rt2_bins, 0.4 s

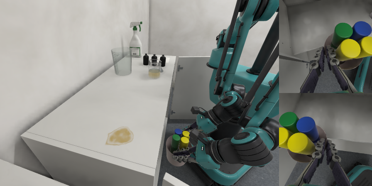R 553 30 628, 52 -39 -76, -72 -68 -14, 5. L 634 98 628, 28 -59 -75, -79 -59 17, 7. Camera 908 294 1123, -40 -75 -53, -88 48 -2

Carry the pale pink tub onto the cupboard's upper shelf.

0 128 128 123 128 128 128 255 128 128 123 128 128 128 255
